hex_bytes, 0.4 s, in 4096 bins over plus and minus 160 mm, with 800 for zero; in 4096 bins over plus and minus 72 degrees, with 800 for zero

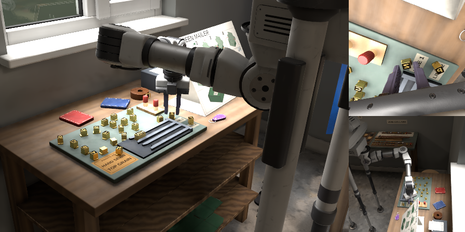R 8 567 1211, -1 100 0, 100 1 -9, 28. Base. Camera 618, 1 44 90, 100 -3 0

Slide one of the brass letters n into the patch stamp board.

8037F685F800800800BEC800800800
